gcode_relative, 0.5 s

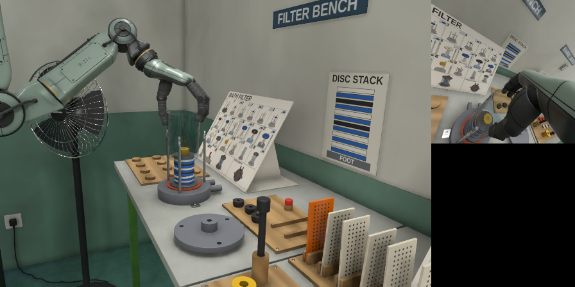R 453 218 217, 14 0 -99, 99 4 14, 84, tips 19 5 149, 27 107 150, 5 109 150, -16 103 145. Base. Camera 657 -651 353, -13 97 -23, 99 13 1

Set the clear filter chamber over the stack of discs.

G91 G1 X-0.4 Y0.1 Z-62.0 A0.0 B0.0 C0.0 S68.9
M100 (thumb) 2.1 -0.1 0.0
